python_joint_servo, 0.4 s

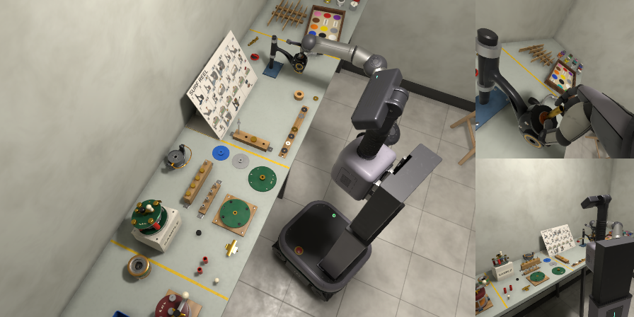R joints 117 45 54 70 -105 -72 99, 637 -349 171, 19 8 -98, 37 -93 0, 19, tips 13 17 90, 14 61 91, 5 37 62, -8 34 55. Torso joints 698. Base. Camera -141 798 1515, 36 -34 -87, -68 -73 0
arm.servo_j([2.035, 0.779, 0.948, 1.221, -1.837, -1.253, 1.735])
arm.gripper.move(0.019)
arm.move_thumb(0.013, 0.017, 0.090)
arm.move_index(0.014, 0.061, 0.091)
arm.move_middle(0.005, 0.037, 0.062)
arm.move_ring(-0.008, 0.034, 0.055)
torso.move(0.698)
base.move(0.000, 0.000, 0.000)

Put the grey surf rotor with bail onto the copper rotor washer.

arm.servo_j([2.098, 0.757, 0.995, 1.161, -1.798, -1.337, 1.640])
arm.move_thumb(0.013, 0.018, 0.090)
arm.move_index(0.013, 0.061, 0.091)
